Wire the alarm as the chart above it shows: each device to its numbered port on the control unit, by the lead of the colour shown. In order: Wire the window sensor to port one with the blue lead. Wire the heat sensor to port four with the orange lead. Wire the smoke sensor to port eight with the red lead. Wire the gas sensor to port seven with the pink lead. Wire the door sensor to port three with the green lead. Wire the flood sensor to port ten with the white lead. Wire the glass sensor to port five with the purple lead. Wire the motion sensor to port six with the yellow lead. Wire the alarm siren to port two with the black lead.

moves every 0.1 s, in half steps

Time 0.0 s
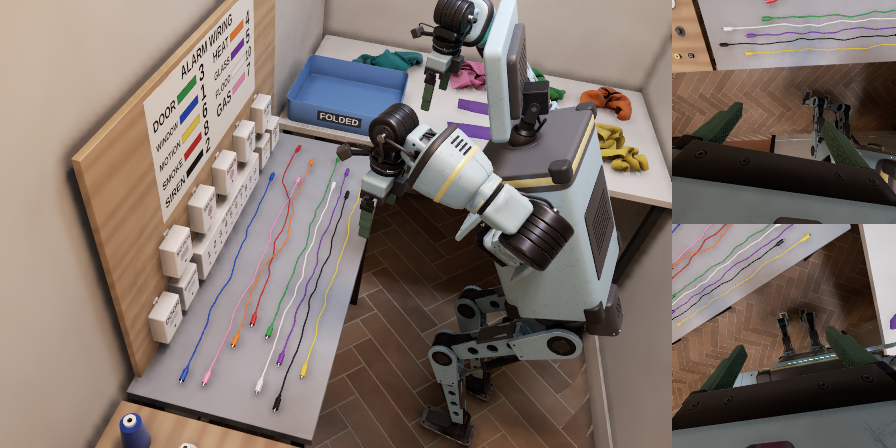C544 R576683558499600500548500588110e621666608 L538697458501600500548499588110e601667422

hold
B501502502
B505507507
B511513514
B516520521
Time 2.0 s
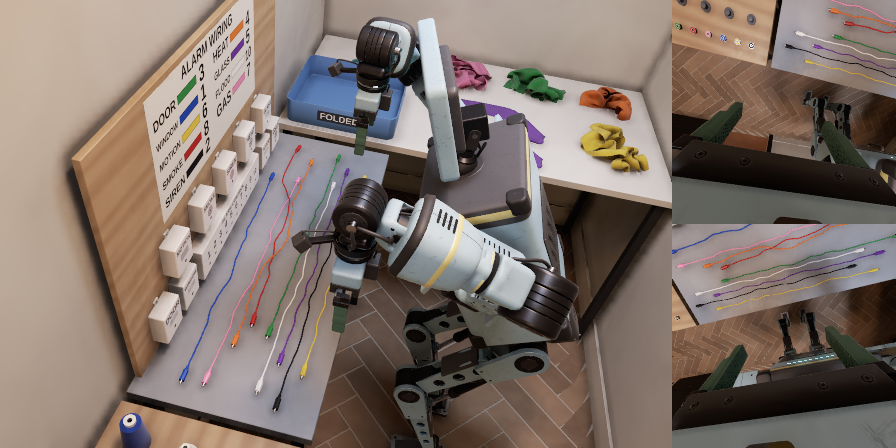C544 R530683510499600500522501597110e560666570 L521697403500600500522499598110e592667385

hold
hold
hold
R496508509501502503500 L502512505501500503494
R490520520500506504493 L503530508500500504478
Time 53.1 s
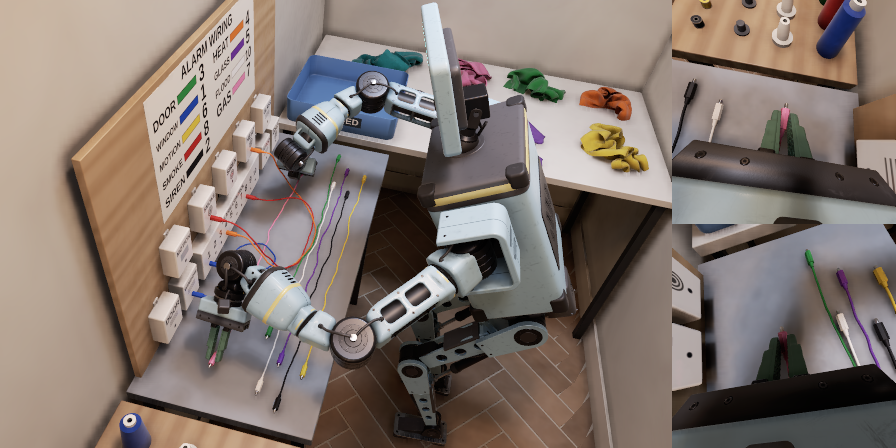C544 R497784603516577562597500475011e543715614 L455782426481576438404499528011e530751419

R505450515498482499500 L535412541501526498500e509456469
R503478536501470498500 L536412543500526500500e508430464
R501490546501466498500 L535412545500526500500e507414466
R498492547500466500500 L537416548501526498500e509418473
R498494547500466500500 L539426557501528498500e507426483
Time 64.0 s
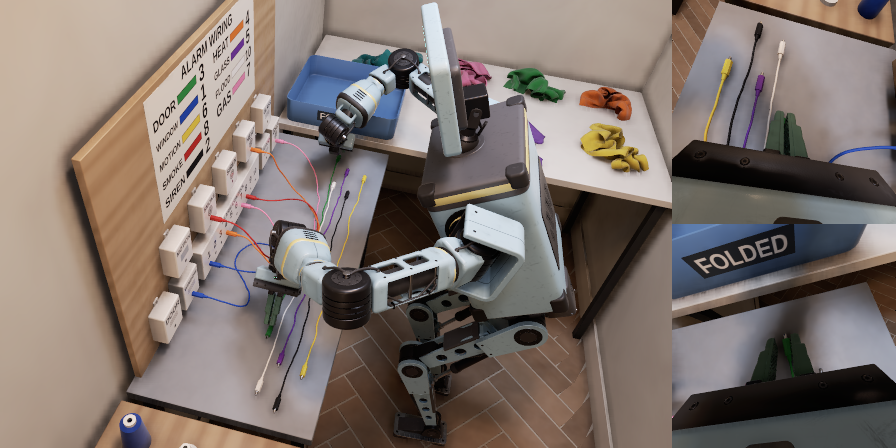C544 R527785639515577563597500477020e570715654 L484786454485577438403500524004e524718423

R500524500 L500522506
R499534502 L500532506
R499538502 L500538504
R500534500 L499536502500498500500
R500524500 L499526502
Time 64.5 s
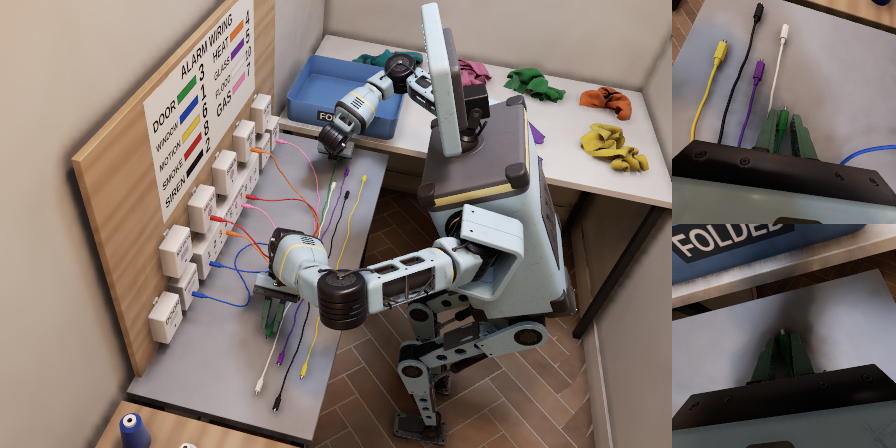C544 R526794640515576563597500477020e569720653 L484794456486577437403500523020e522722425

R500514500 L500514500
R501506498
hold
hold
R500506500498500499480 L500504500500500500481
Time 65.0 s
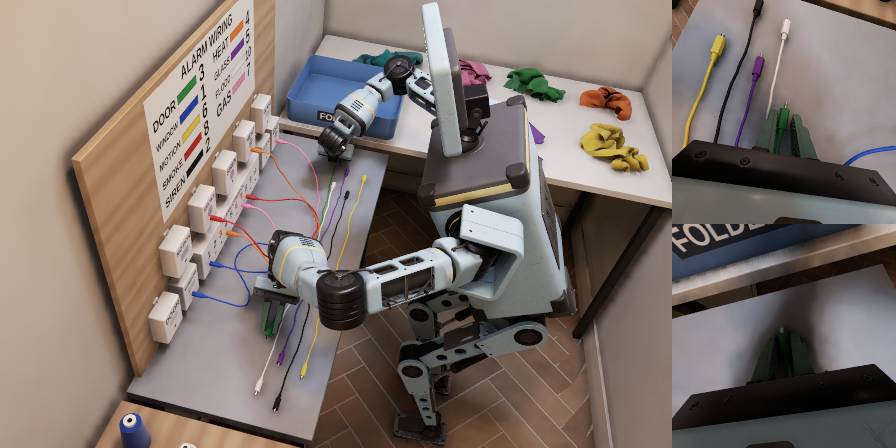C544 R527795640515576563597500477020e568720653 L484795456486577437403500522020e522723426

hold
hold
hold
hold
hold
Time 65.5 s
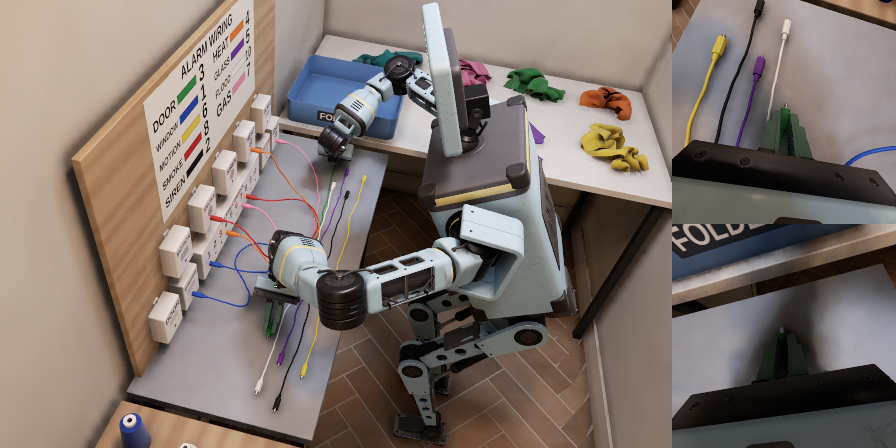C544 R526795639515576563597500477011e568720653 L484795456486576437403500522011e522723426

hold
hold
hold
R501494498 L499496502
R500478494e499484497 L498484504
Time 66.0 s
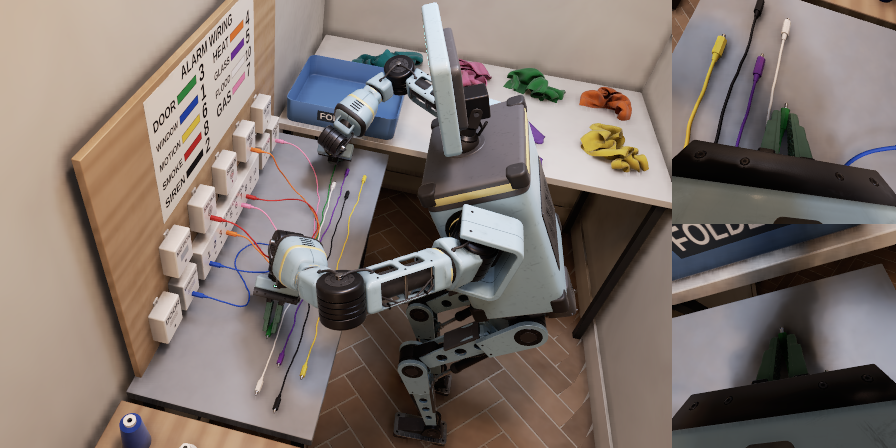C544 R527795639515577563597500477011e569720653 L484795456486577437403500522011e522723426

R496454488499496502500e501468498 L500464504e503476497
R495434481501492503500 L503450508
R491420468500484504500 L504438512500502500500
R487414458501478507500e501444487 L500434511500504500500
R485410453501474507500e501428481 L488448497500514500500
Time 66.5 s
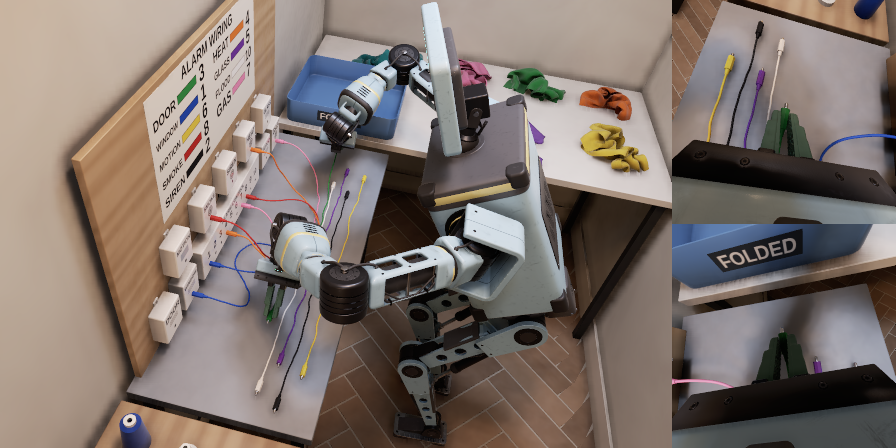C544 R524777632504577564599504488011e569709651 L485781459484577438403500524011e523716425

R486410451501472507500e502436479 L476470484500524500500
R485414448501474509500e503450482 L472486480498530499500
R483420441499472508500e500454478 L470494479498532499500
R480434429499470508500 L470496479500532500500
R474450416498468510500 L472496478500532500500
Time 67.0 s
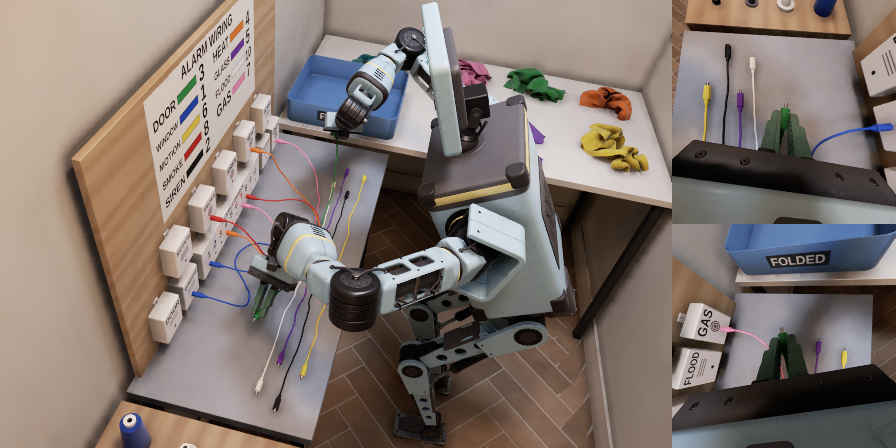C544 R519754616481576562598512516011e569694645 L477776454469577444413500549011e528714418

R473474404498468510500 L471496477500532500500
R473496402497472507500 L470496479500530500500
R472510400497472507500e457494441 L472496480500530500500
R472516400496472509500e460496440 L472496478500532500500e531498467
R475516399494474508500 L472494478499532502500
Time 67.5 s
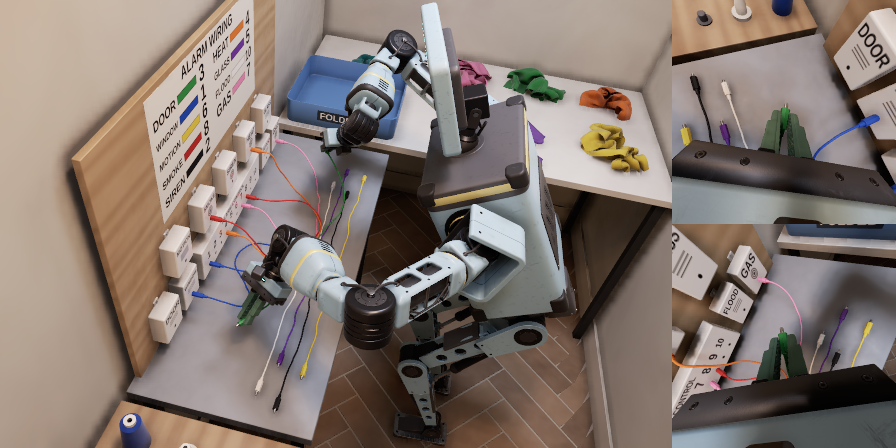C544 R512752589458575552588521542011e559691630 L469775448453577456432501573011e535714409

R475518399495474507500 L473494480499530502500
R473518398495472507500 L473496480500530500500
R474518396495472507500 L472496478500532500500
R477518398495472507500 L472496480500532500500
R477518398493472506500e476510438 L473496480500530500500
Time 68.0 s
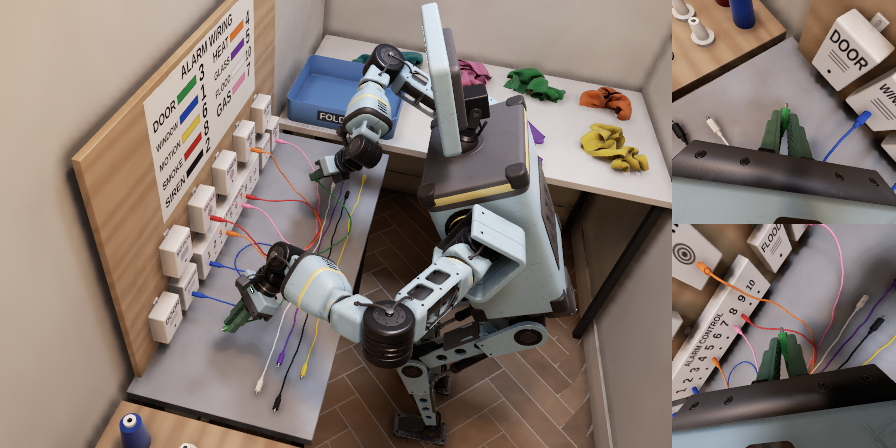C544 R505757560442573535573528562011e549695613 L461774442442576472457501590011e543716401

R475518399493474506500 L473496480500530500500
R473518398493472506500e477528445 L473496480500532500500
R466520399491470507500e479538457 L475498483500532500500
R454522407491468507500 L474498485500530500500
R436526426491468507500 L471500486500530500500
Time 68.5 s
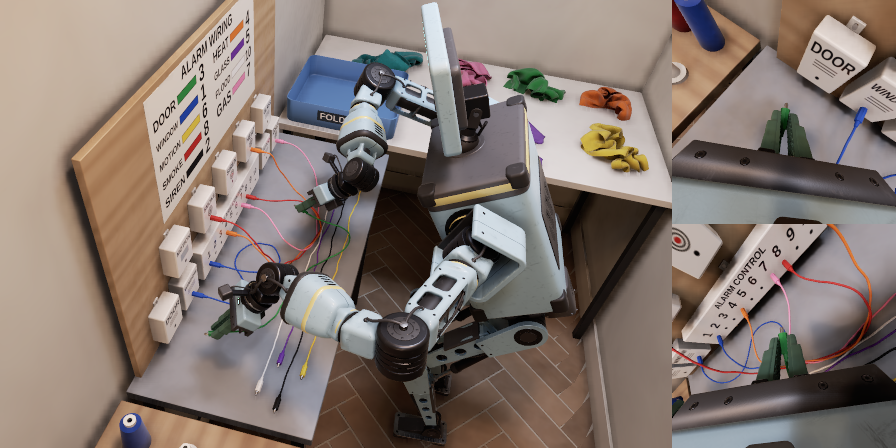C544 R497762535432572516555535576011e543702598 L455773438437577488482500598011e549718396

R421530446490468504500 L470500488500532500500
R409530469490468504500 L469502491500532500500
R405530489491470505500 L470502494500530500500
R409528499492474503500 L472502495500528500500
R419524501492478503500 L476500496500524500500
